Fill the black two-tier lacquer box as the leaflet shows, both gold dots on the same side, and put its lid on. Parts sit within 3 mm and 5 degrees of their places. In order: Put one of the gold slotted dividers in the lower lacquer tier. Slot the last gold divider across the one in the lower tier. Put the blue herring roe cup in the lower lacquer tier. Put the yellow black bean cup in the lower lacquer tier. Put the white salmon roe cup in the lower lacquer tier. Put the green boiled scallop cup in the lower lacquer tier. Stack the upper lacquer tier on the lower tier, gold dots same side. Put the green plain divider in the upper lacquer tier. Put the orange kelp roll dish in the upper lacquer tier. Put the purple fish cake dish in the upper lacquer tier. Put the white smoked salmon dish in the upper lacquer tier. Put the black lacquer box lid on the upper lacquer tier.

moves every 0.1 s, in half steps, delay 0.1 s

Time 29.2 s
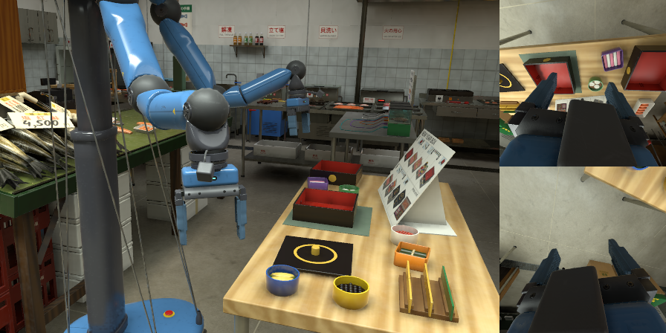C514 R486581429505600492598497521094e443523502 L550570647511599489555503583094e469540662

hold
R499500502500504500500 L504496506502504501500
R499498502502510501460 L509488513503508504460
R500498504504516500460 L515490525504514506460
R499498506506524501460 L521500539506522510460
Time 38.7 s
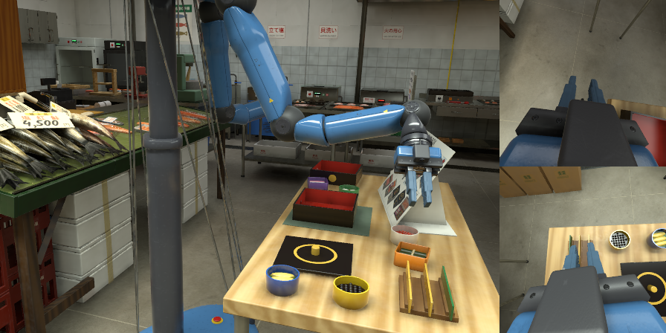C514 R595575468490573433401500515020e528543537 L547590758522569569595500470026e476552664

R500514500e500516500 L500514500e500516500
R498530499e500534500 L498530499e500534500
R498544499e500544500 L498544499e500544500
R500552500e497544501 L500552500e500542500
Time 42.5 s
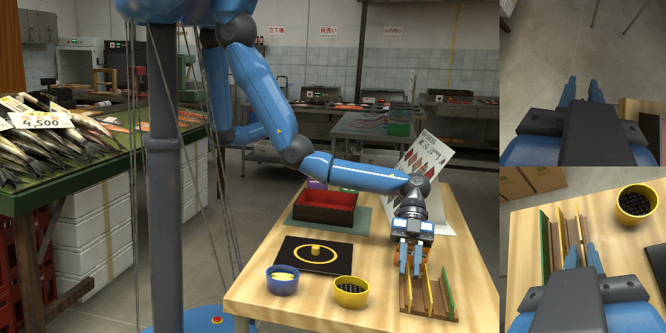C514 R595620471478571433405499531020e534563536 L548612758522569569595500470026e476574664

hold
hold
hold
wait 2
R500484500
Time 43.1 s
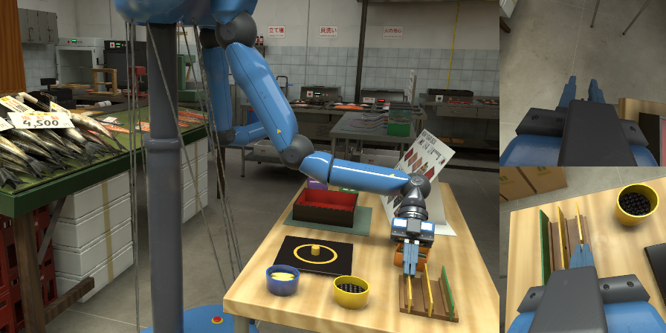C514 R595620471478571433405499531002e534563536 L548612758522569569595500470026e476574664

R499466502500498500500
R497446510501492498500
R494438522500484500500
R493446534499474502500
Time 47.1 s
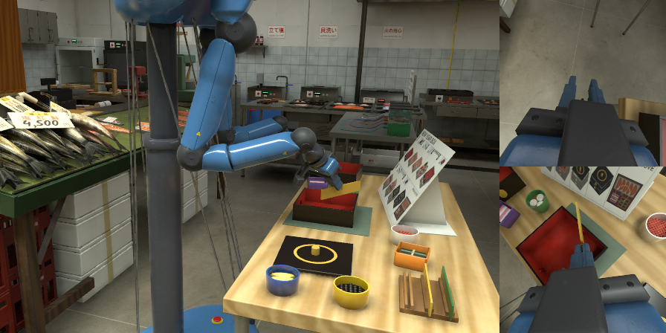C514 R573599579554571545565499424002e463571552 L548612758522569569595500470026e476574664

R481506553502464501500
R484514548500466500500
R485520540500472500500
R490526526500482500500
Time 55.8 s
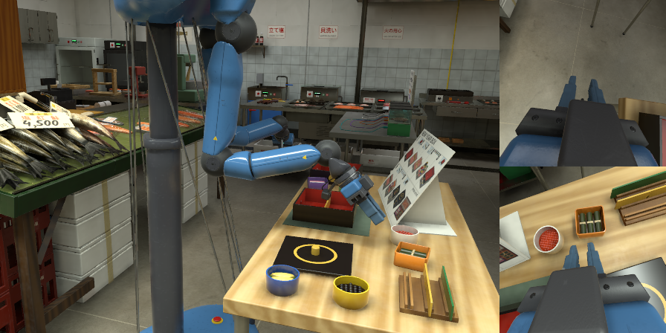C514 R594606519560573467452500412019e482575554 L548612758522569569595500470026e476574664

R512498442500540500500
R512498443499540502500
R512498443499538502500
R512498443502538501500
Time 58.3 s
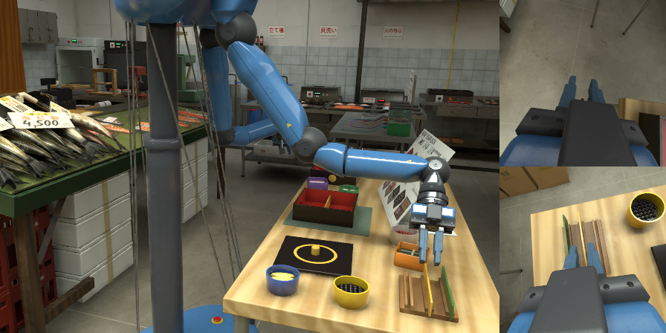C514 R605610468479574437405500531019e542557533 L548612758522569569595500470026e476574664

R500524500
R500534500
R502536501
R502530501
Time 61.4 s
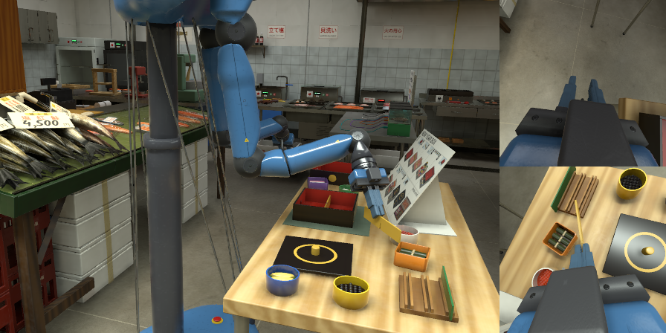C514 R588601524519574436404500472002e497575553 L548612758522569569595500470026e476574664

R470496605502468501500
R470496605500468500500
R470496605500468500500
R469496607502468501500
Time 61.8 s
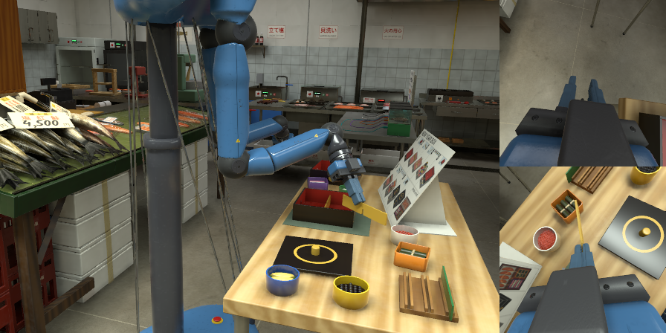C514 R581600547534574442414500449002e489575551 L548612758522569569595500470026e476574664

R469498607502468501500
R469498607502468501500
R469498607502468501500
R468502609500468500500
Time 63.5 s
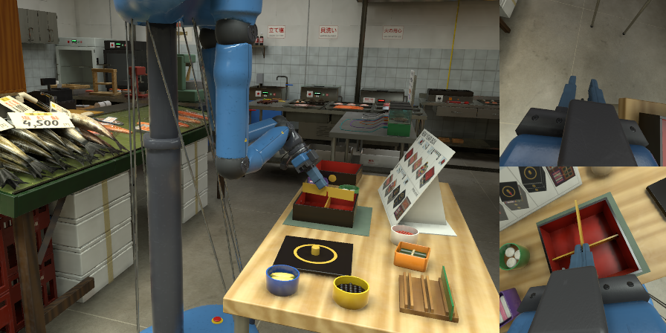C514 R566607597558574467450500413002e490575550 L548612758522569569595500470026e476574664

R500512500
R500510500500498500500
R500508500500496500500
R498506499500492500500
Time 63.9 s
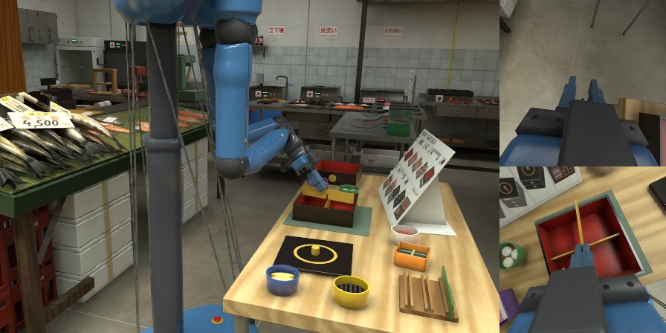C514 R566609597558574468452500413002e489575549 L548612758522569569595500470026e476574664

R498506499500484500500
R499506497500480500500
R498508495500478500500
R499508497501482498500
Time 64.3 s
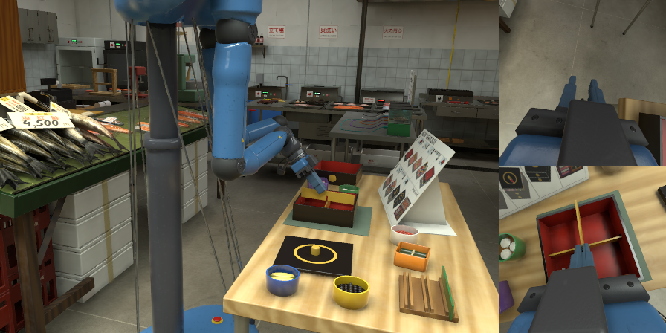C514 R566611596562575476464500407002e486574544 L548612758522569569595500470026e476574664

R500508500501488498500
R500510500500494500500
R500510500
R500510500
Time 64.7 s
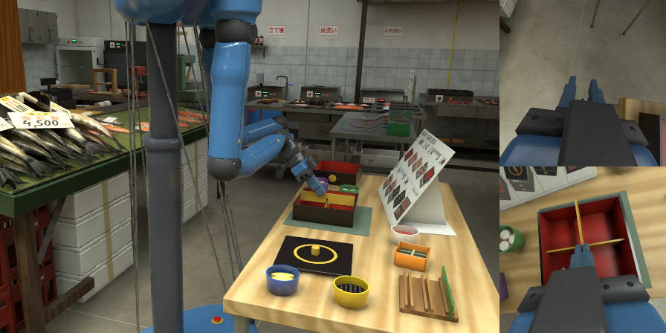C514 R566613596564574480469500405002e484574542 L548612758522569569595500470026e476574664

R500510500
R498510499
R498510499
R500510500
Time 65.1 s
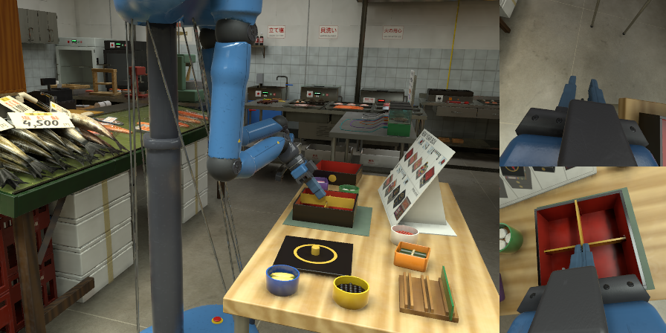C514 R566615596564574480469500405002e484574541 L548612758522569569595500470026e476574664

R500510500
R500508500
R500508500
R500510500
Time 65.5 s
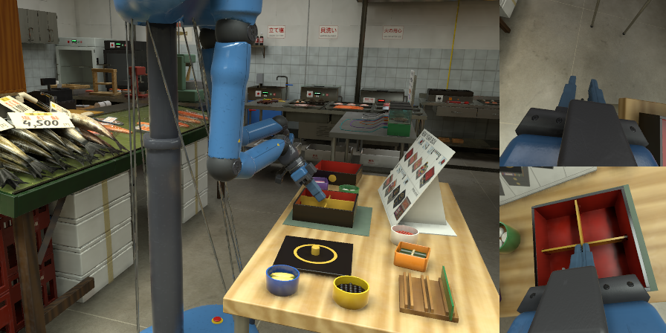C514 R566617596564574480469500405002e484574541 L548612758522569569595500470026e476574664

R500510500
R500510500
R500508500
R500508500
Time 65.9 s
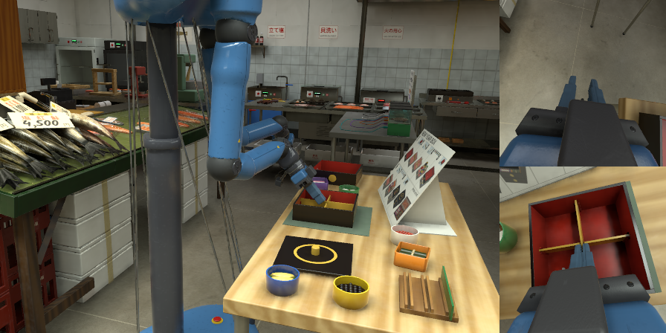C514 R566620596564574480469500405002e484574542 L548612758522569569595500470026e476574664

R500510500
R500508500
hold
hold
R500500500
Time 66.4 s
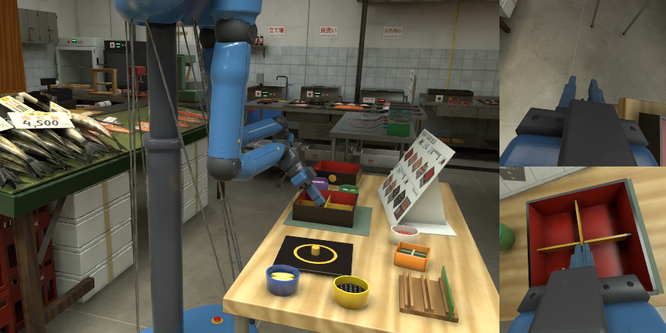C514 R566621596564574480469500405002e484574542 L548612758522569569595500470026e476574664

hold
hold
hold
R500500500500500500513
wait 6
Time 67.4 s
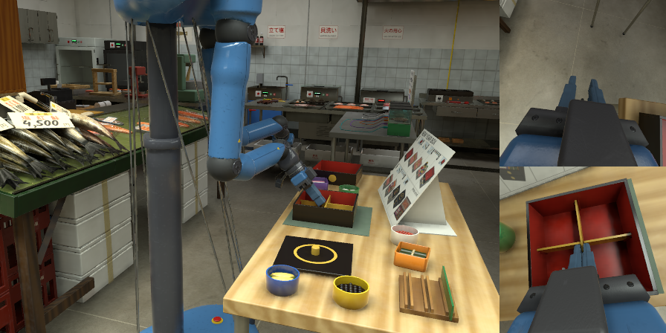C514 R566621596564574479469500405016e484574542 L548612758522569569595500470026e476574664

hold
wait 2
R500482500
R499466497
R495452487500508500500
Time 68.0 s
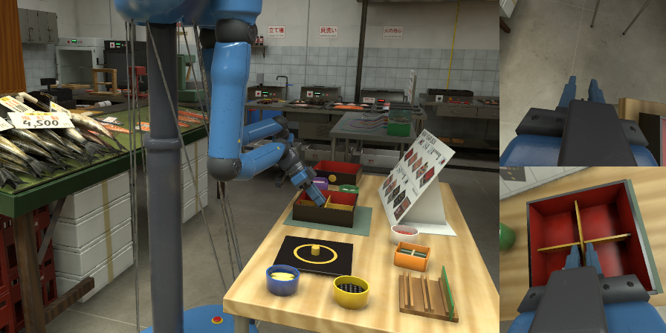C514 R566618596564574480469500405015e484574541 L548612758522569569595500470026e476574664

R492446474500516500522
R489460457500526500500
R484478441500534500500
R481490433500538500500
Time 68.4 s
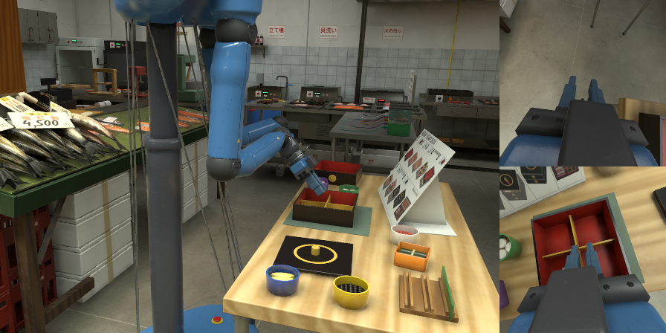C514 R564609589560574471456501410015e483574540 L548612758522569569595500470026e476574664

R481494429498538499500
R482496427498538499500
R480496426500538500500
R479498423499538502500
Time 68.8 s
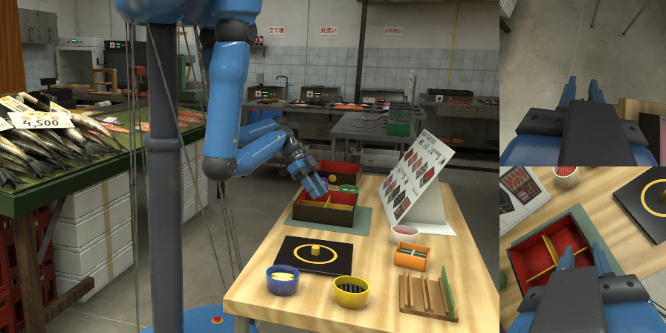C514 R560608573549574455432501427037e479573538 L548612758522569569595500470026e476574664

R479498423499538502500
R480498422498538499500
R481498420498538499500
R481498420500538500500
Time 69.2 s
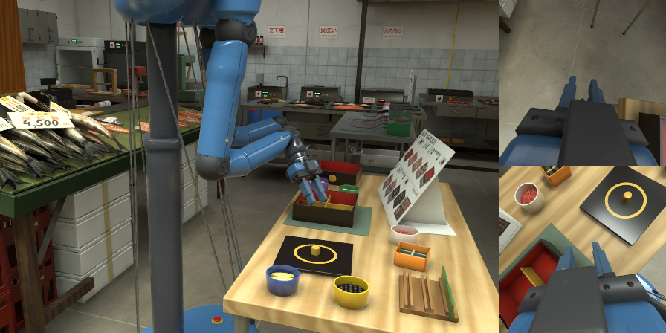C514 R555607556534574442414500449037e474572538 L548612758522569569595500470026e476574664

R481498420500538500500
R482498418498538499500
R482496418498538499500
R482496418499538502500
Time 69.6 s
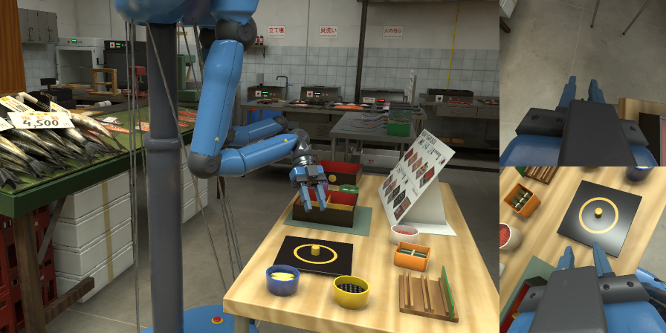C514 R551607538516575435403500476037e469572543 L548612758522569569595500470026e476574664

R482498416499538502500
R482498416498536499500
R479498414498536499500
R476498415498538499500
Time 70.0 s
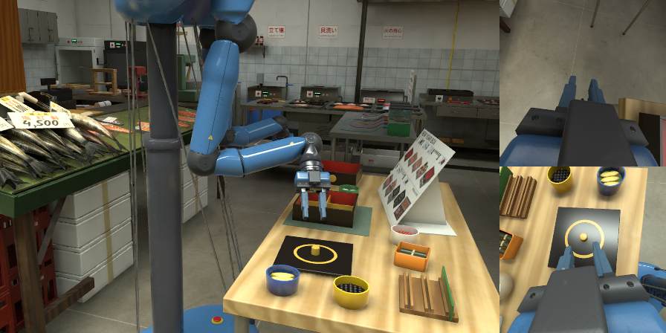C514 R547607519497575434400500505037e470573551 L548612758522569569595500470026e476574664

R474498415500538500500
R471496413500536500500
R466498413497536501500
R462498413497538501500
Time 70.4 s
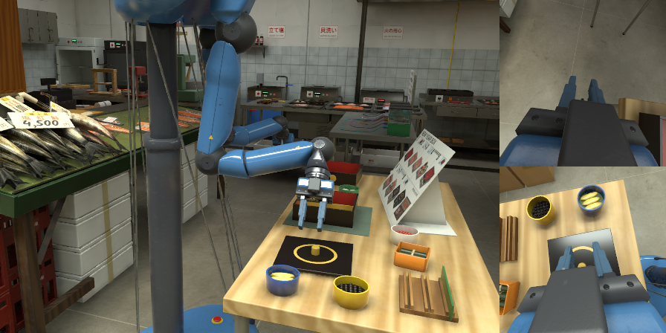C514 R540606500478575438406500533037e477574556 L548612758522569569595500470026e476574664

R457498413500538500500
R453500413500536500500
R448502418497536501500
R449506427497534501500
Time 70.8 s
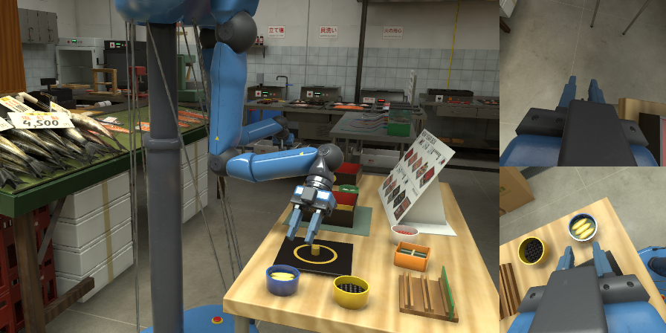C514 R530607482461575447419500559037e487575555 L548612758522569569595500470026e476574664

R453510440500528500500
R468516460500518500500
R484520479497510501500
R495514491
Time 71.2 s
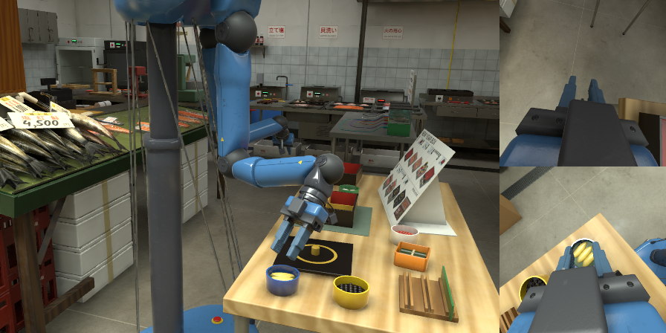C514 R521610471451575455432500573037e492575551 L548612758522569569595500470026e476574664

R501504498500500500500
hold
hold
hold
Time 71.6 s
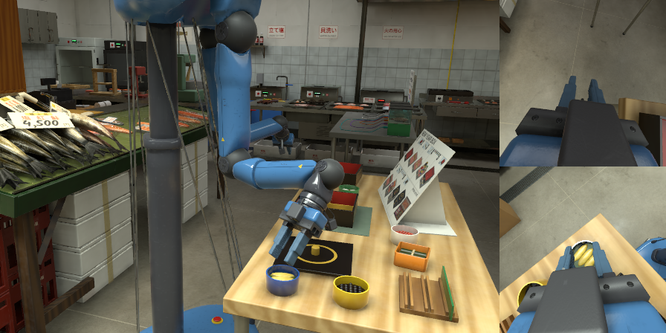C514 R521611470451574455432500574037e492575551 L548612758522569569595500470026e476574664

R500510500
R502524501
R502532501
R502534501
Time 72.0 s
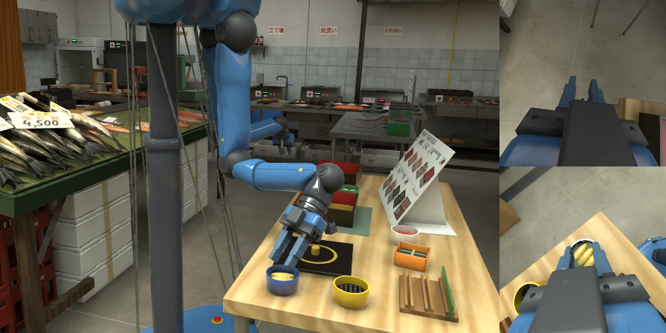C514 R521615470451574455432500574037e492575551 L548612758522569569595500470026e476574664

R500528500
R500520500500500500514
hold
R500502500
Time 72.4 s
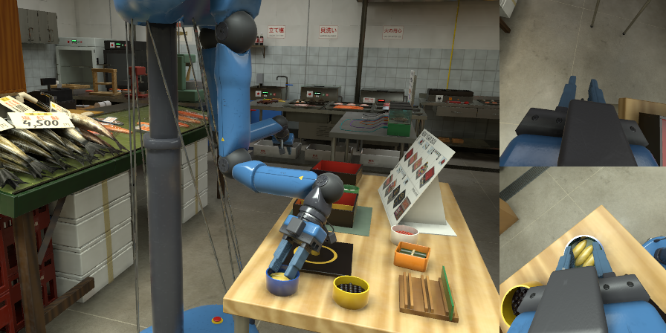C514 R521620470450574455432499574037e492575551 L548612758522569569595500470026e476574664

hold
hold
hold
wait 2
R500484500
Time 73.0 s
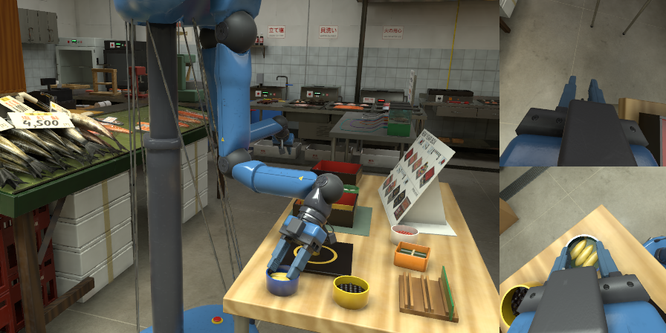C514 R521620470451574455432500574050e492575551 L548612758522569569595500470026e476574664

R504468502500498500500
R519454511500488500500
R535448524500478500500
R549454537500472500500
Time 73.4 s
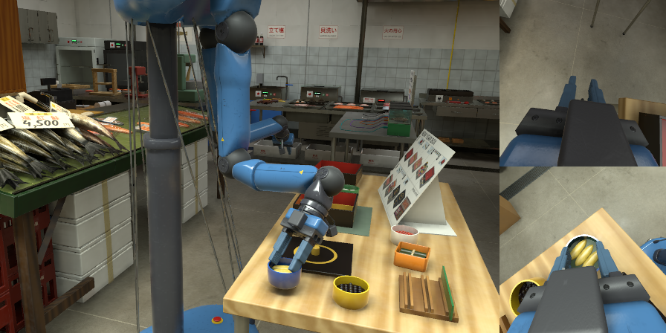C514 R524612472454574452428500569050e490575553 L548612758522569569595500470026e476574664

R558468546500466500500
R557480552500464500500
R553486556500464500500
R547490560500464500500
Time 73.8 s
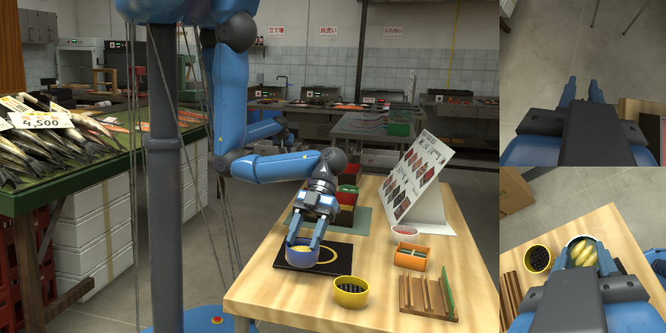C514 R536606482467574442413500549050e485575555 L548612758522569569595500470026e476574664

R539492563500462500500
R530494563500462500500
R522494561500462500500
R515496561501464498500
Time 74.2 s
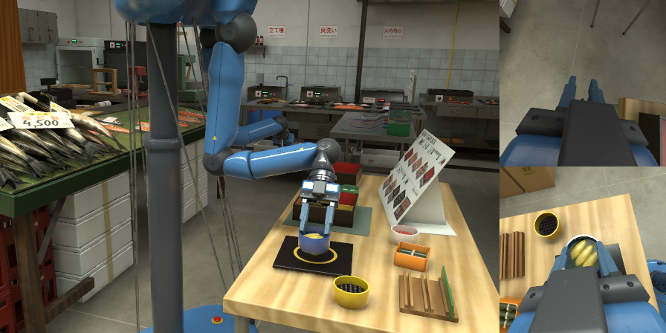C514 R544604496485574434402500522050e475574556 L548612758522569569595500470026e476574664

R513496562501464498500
R509496560500464500500
R505496558502462501500
R503496559502462501500
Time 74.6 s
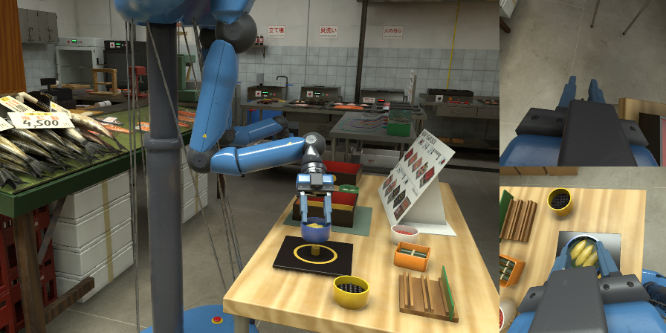C514 R547603509504574433400500494050e464571553 L548612758522569569595500470026e476574664

R501496558500464500500
R499498557500464500500
R498498559500462500500
R498498559500462500500
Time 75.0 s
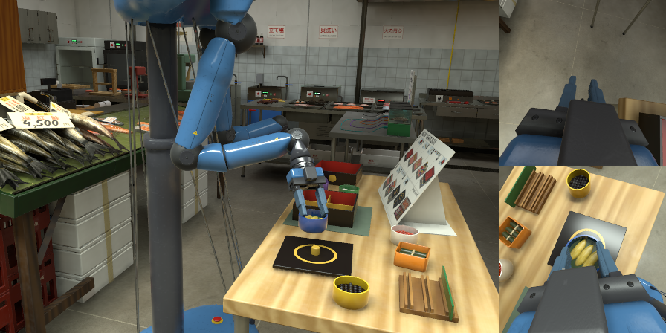C514 R547602522522574437406500467050e454567544 L548612758522569569595500470026e476574664

R497498561500464500500
R497498561502464501500
R499498562502462501500
R500498564500462500500
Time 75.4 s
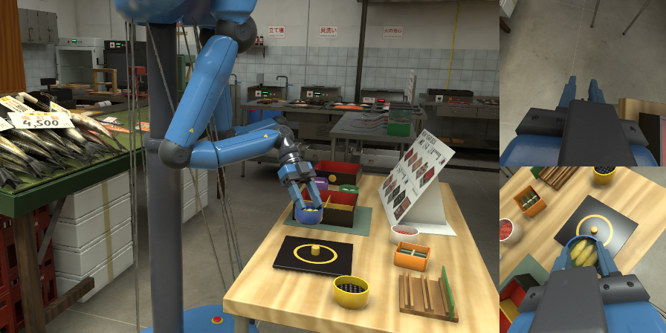C514 R546602535538574445418499442050e452563531 L548612758522569569595500470026e476574664

R502496565500464500500
R504496566502464501500
R505498569502462501500
R508496572500462500500
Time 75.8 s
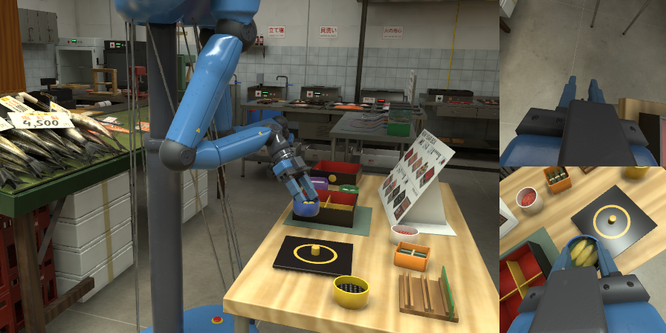C514 R547601550552574458438500422050e458562520 L548612758522569569595500470026e476574664

R511494574500464500500
R517494577500464500500
R520496578500462500500
R524496580502462501500
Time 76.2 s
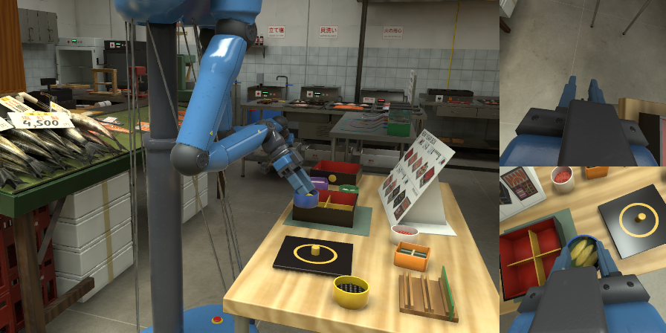C514 R550600566562574474462499408050e466565518 L548612758522569569595500470026e476574664

R526496579502464501500
R525500572501468498500
R521506563501472498500
R515512543500480500500
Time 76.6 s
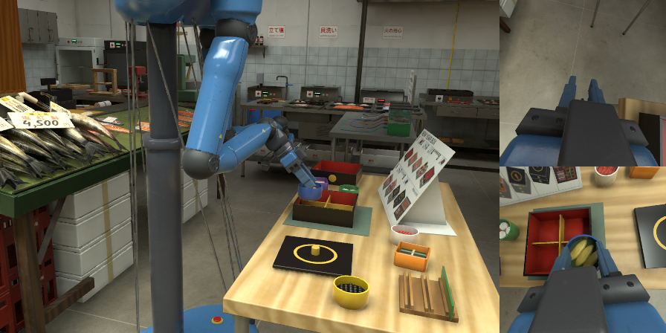C514 R555600583567574491487500401050e471568524 L548612758522569569595500470026e476574664

R508514524500488500500
R502510510
hold
hold
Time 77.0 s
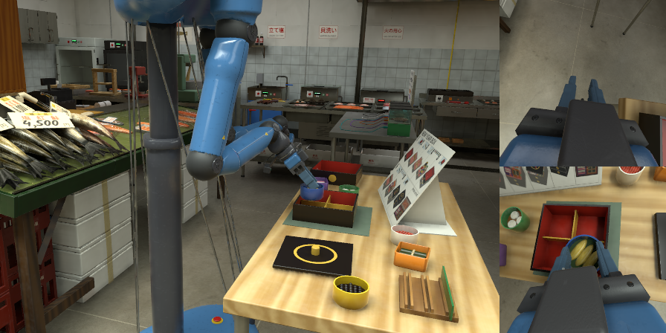C514 R557603588567574496495500400050e472569525 L548612758522569569595500470026e476574664

hold
hold
R498510499
R499522497
R499532497
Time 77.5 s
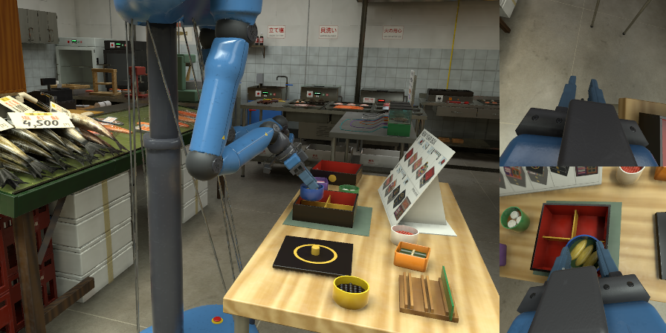C514 R557604587567574496495500400050e472569524 L548612758522569569595500470026e476574664

R498538499
R499540502
R499536502
R500530500
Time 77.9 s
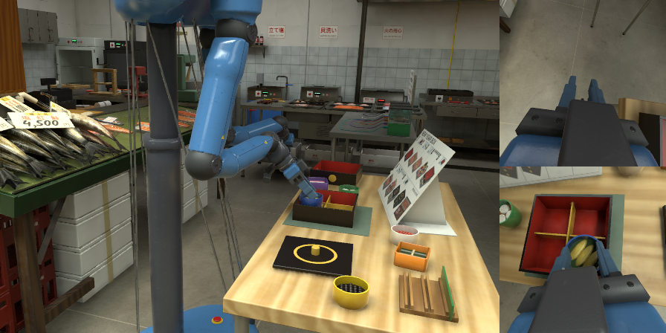C514 R557613587567574496495500400050e472568524 L548612758522569569595500470026e476574664

R498524499
R498516499
R500508500
R500502500
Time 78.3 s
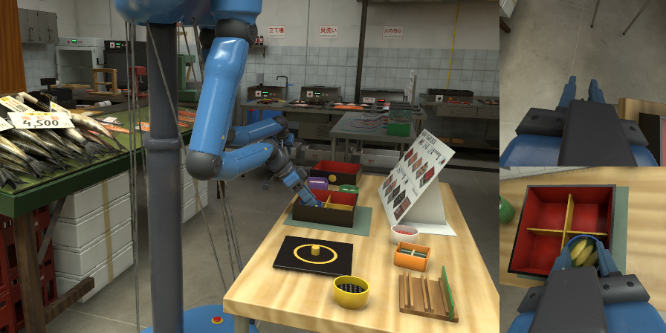C514 R557618587567574496495500400050e472568524 L548612758522569569595500470026e476574664

hold
hold
hold
R500500500500500500490
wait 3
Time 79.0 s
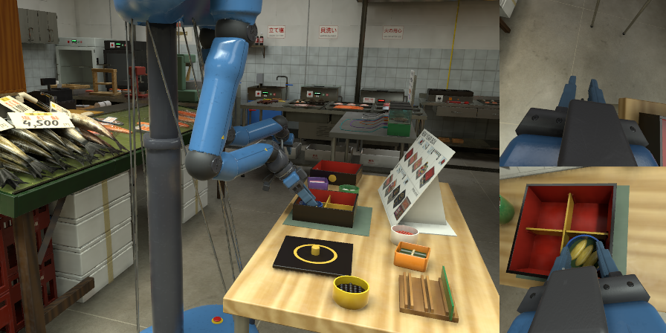C514 R557618587567574496495500400047e472568524 L548612758522569569595500470026e476574664

hold
hold
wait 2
R498482499
R502466496
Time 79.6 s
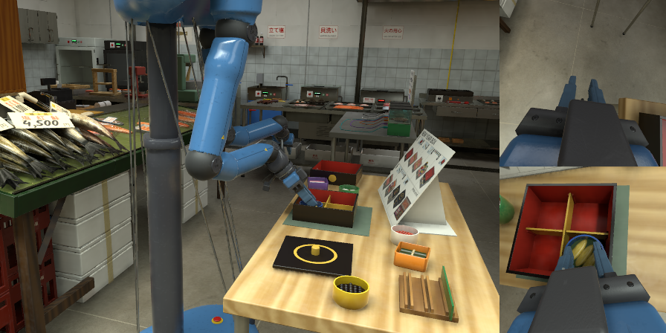C514 R557618587567574496495500400040e472568524 L548612758522569569595500470026e476574664

R511462477500502500500
R523466451500506500500
R536474429499510502500
R546482413501512503500
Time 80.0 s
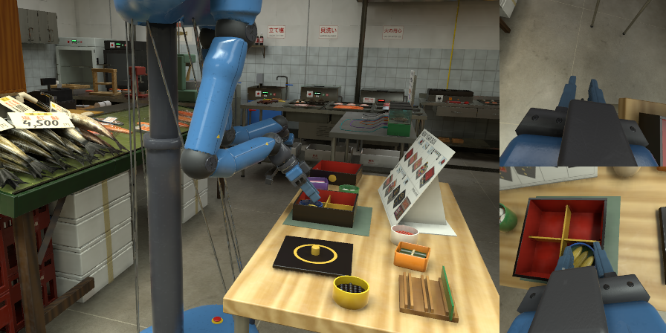C514 R560610580566575494492500400040e464567527 L548612758522569569595500470026e476574664

R550488409501512503500
R552490410499510502500
R554490411499510502500
R552492410499508502500
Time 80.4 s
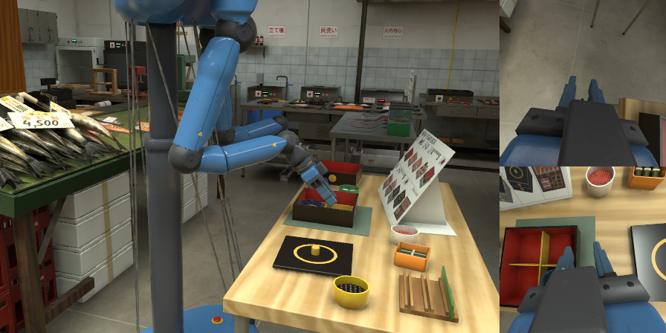C514 R571607560564576489484500401040e459569543 L548612758522569569595500470026e476574664

R552494410499506502500
R553494408501506503500
R550494409
R545494406499504502500
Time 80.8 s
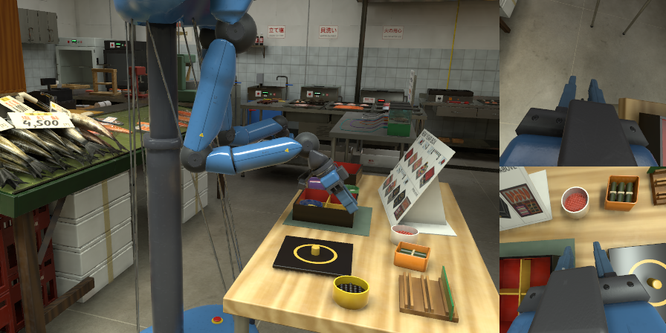C514 R583606540562577487479500402040e469572555 L548612758522569569595500470026e476574664

R536494402
R528494400
R511496399499502497500
R496498398497504496500
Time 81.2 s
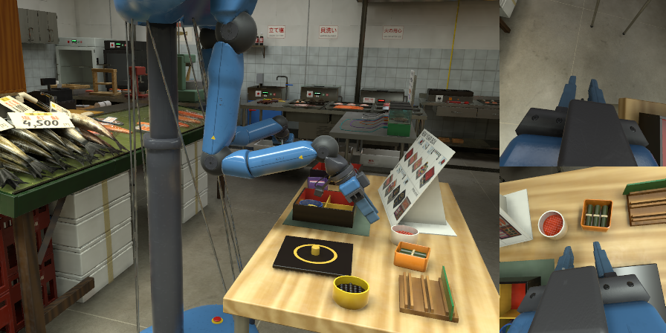C514 R590605519562578486478500402040e482574556 L548612758522569569595500470026e476574664

R480502397498506495500
R471502399498508495500
R462504404498508495500
R456504406498508495500
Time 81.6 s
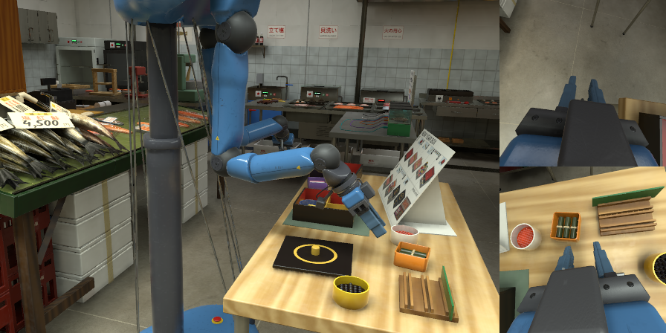C514 R585605496564575483474500403040e487575556 L548612758522569569595500470026e476574664

R451504408498506495500
R447504411497504496500
R446506414497504496500
R444508418
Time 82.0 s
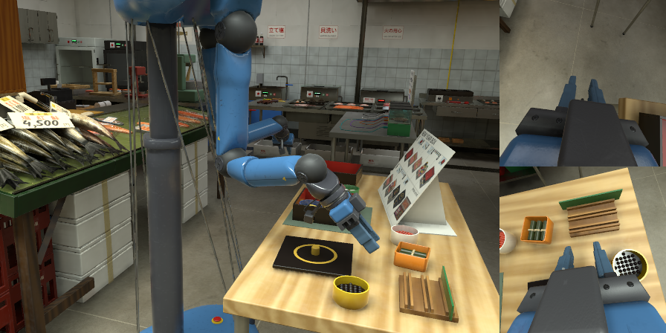C514 R574606476566572480471500404040e491575552 L548612758522569569595500470026e476574664

R447508426498502499500
R454510438
R471514459498500499500
R484518479
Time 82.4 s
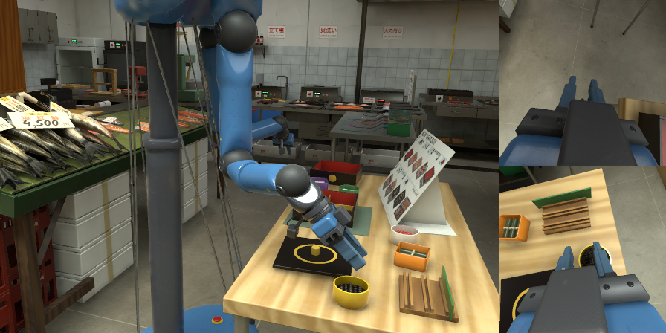C514 R563608461567571479470500405040e493575546 L548612758522569569595500470026e476574664

hold
R498504499
hold
hold
